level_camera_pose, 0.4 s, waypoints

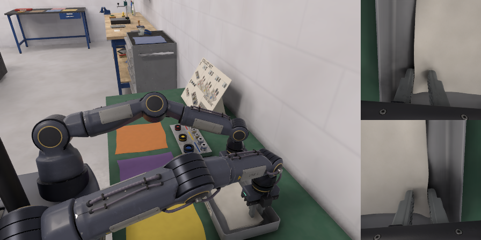R 259 713 575, 0 100 0, 96 0 27, 21. L 208 714 757, 0 100 0, -96 0 -28, 21. Base. Camera 1596, 0 51 86, 100 0 0
R565678394500600500596500527021 L552678439500600500404500472021 B500500500

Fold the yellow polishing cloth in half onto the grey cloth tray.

R565678394500600500596500527026 L552678439500600500404500472026
